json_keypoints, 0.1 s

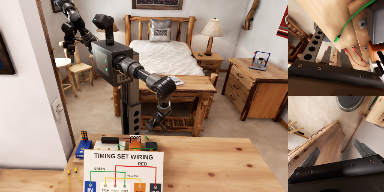R 331 -92 1381, 6 -28 -96, 13 95 -27, 110. L 17 457 897, 10 -43 -90, 98 19 1, 30. Base. Camera 658 1229 1796, -53 -68 -51, -80 60 2
{"right": {"points": [324.6, -58.2, 1496.3, 322.6, -154.1, 1399.2, 339.8, -30.3, 1363.6]}, "left": {"points": [4.9, 508.8, 1004.6, 41.0, 461.4, 897.5, -7.7, 451.9, 896.8]}, "base": [0.0, 0.0, 0.000]}

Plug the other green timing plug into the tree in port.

{"right": {"points": [325.0, -58.8, 1496.1, 323.0, -154.7, 1399.0, 340.2, -30.9, 1363.4]}, "left": {"points": [9.5, 500.4, 990.0, 44.0, 454.1, 881.9, -4.6, 444.1, 882.1]}}
